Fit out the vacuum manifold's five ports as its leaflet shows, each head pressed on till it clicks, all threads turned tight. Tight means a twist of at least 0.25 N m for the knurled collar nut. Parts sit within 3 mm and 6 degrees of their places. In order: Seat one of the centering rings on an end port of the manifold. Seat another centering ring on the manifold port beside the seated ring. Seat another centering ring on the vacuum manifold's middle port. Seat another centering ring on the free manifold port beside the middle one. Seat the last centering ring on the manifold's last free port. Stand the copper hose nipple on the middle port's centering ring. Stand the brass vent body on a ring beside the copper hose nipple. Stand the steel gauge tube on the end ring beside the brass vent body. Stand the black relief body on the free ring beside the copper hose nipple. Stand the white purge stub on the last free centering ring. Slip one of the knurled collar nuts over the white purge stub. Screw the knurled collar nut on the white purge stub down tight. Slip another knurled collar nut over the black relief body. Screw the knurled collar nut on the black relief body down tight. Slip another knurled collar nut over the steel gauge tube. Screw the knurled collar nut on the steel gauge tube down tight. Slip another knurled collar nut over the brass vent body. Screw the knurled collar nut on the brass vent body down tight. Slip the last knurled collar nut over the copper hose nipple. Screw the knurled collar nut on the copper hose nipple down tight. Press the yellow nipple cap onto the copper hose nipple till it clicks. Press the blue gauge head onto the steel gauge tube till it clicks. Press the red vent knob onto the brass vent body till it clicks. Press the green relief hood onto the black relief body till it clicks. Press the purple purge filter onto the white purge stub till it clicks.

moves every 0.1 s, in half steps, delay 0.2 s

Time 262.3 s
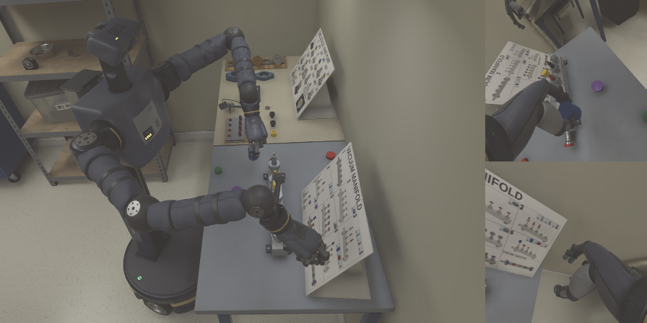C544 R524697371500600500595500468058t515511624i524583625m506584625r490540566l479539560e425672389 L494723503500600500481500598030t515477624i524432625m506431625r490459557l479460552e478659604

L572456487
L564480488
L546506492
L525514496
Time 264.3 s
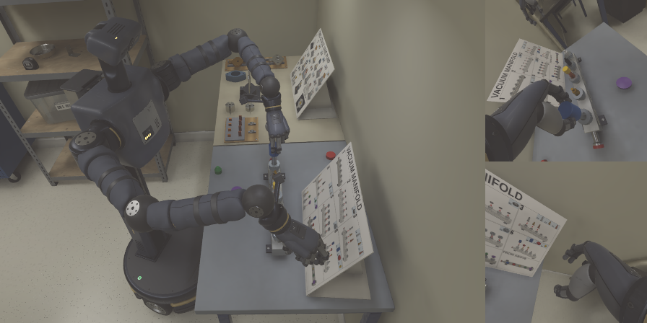C544 R523696371500600500595500467058t515511624i524583625m506584625r490540566l479539560e425671389 L513719499501600500481500598030t515477624i524433625m506431625r490458556l478458551e482658596

L499526502
L500528503
L502528501
L500524503t503471491i498514496m500513496r500499500
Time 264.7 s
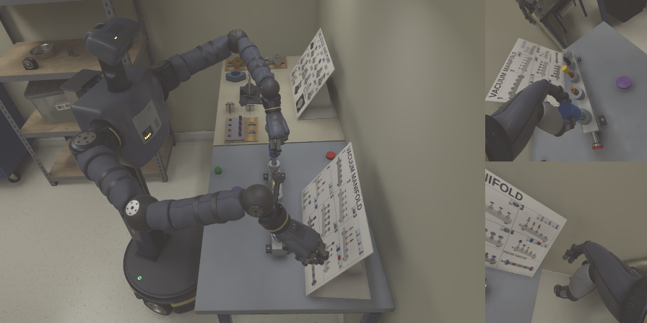C544 R523696371500600500595500468058t515511624i524583625m506584625r490540566l479539560e425672389 L512720499501600500481501598030t515478624i524433625m506432625r490458556l478458551e482659596

L500522503
L500512503
L500504503
L500498503
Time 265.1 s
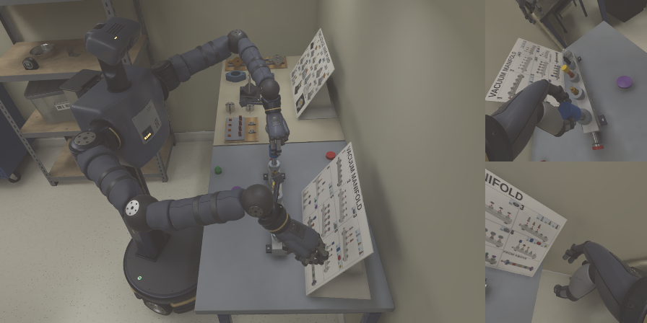C544 R523696371500600500595500468058t515511624i524583625m506584625r490540566l479539560e425672389 L513721499501600500481501598030t515478624i523434625m506432625r490457556l478458551e482659596

L499494502
L499492502
Lm499515494
hold
hold
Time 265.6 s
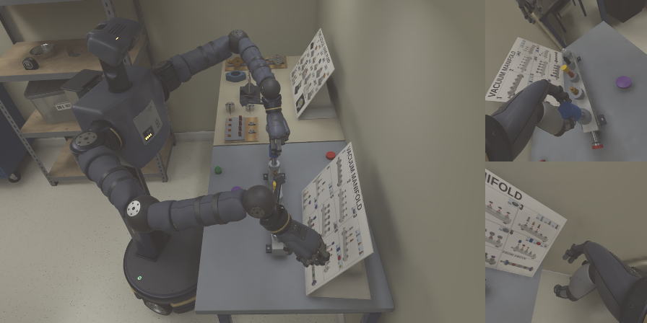C544 R524697371500600500595500468058t515511624i524583625m506584625r490540566l479539560e425672389 L513720499500600500481500598030t515477624i524433625m507431625r490457556l478458551e482659596

Lt501486497i499508498m500508497
Lt501500500i500501500m501500500
Lt500501500i500498500m500498500
Lt500502500i500497500m500497500
Lt500503500i500496500m500497500
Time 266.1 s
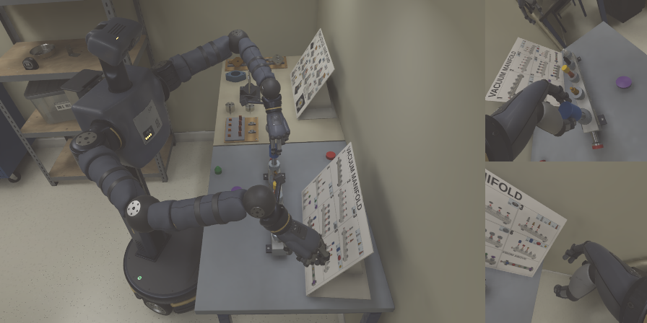C544 R524697371500600500595500468058t515511624i524583625m506584625r490540566l479539560e425671389 L513720499500600500481500598033t515479624i524432626m506430626r490457556l478458551e482659596

Lt500507500i500492500m500493500r500501502l500501501
Lt500508500i500490500m500491500r500500504l501503503
Lt500505500r500501504l501502505
Lr500502506
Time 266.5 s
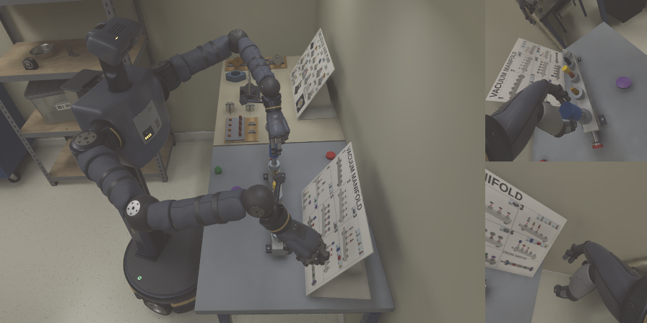C544 R524697371500600500595500468058t515511624i524583625m506584625r490540566l479539560e425671389 L513719499500600500481500598044t515484624i524425626m506424626r490458557l478459551e482659596

Lr500502505l500500502
Lr500500503l500500502
Lr500500502
Lr500500502l501500502
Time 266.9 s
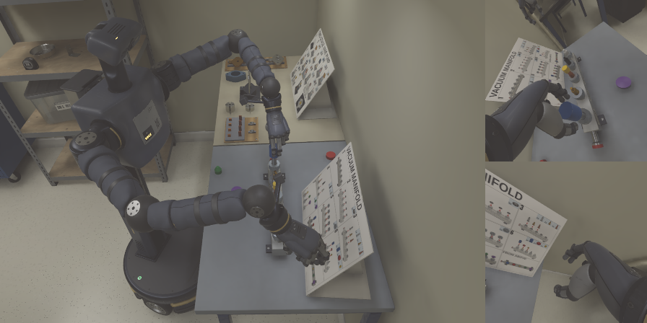C544 R524697371500600500595500468058t515511624i524583625m506584625r490540566l479539560e425672389 L513719499500600500481500598053t515487624i524419626m506419626r490460564l478461556e482659596

hold
L500486500l500500502
L500464500
L518456509498496499500l500500501e494482505
L550468523500488500500
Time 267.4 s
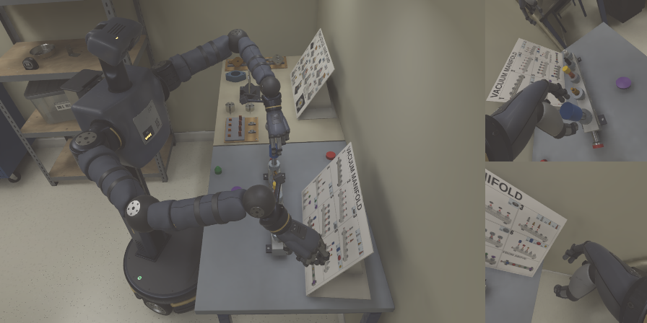C544 R524697371500600500595500468058t515511624i524583625m506584625r490540566l479539560e425672389 L513717499500600500481500598053t515487624i524419626m506419626r490459566l478461559e482658596

L576488535500480500500
L587512540500478500500
L590530543500480500500
L589536542500480500500e508514489
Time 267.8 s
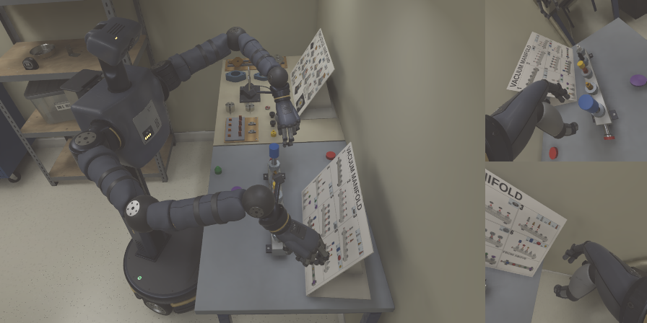C544 R523696371500600500595500468058t515511624i524583625m506584625r490540566l479539560e425671389 L525712504500600500471500596053t515487624i524419626m506419626r490459566l478461559e481657597

L587538538500478500500
L584542538501480498500
L582550537501480498500
L581554536500480497500
